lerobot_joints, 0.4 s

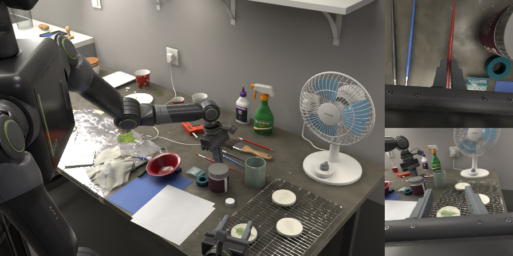R joints 15 3 67 97 -63 81, 569 -50 156, 43 90 -1, 90 -43 0, 55. L joints 23 28 62 34 -80 130, 557 413 42, 14 -12 -98, -66 -75 0, 6. Torso joints 804. Camera 462 -904 945, 0 87 -50, 100 -3 -5
{"right_j1.pos": 14.9, "right_j2.pos": 3.1, "right_j3.pos": 67.4, "right_j4.pos": 97.3, "right_j5.pos": -62.5, "right_j6.pos": 80.8, "right_grip.pos": 50, "left_j1.pos": 23.3, "left_j2.pos": 28.0, "left_j3.pos": 61.7, "left_j4.pos": 34.4, "left_j5.pos": -80.4, "left_j6.pos": 130.3, "left_grip.pos": 6, "t1.pos": 803.7}

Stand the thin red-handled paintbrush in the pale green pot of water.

{"right_j1.pos": 14.9, "right_j2.pos": 3.1, "right_j3.pos": 67.3, "right_j4.pos": 97.3, "right_j5.pos": -62.5, "right_j6.pos": 80.8, "right_grip.pos": 50, "left_j1.pos": 23.6, "left_j2.pos": 32.9, "left_j3.pos": 74.9, "left_j4.pos": 42.4, "left_j5.pos": -88.9, "left_j6.pos": 136.4, "left_grip.pos": 4, "t1.pos": 803.7}
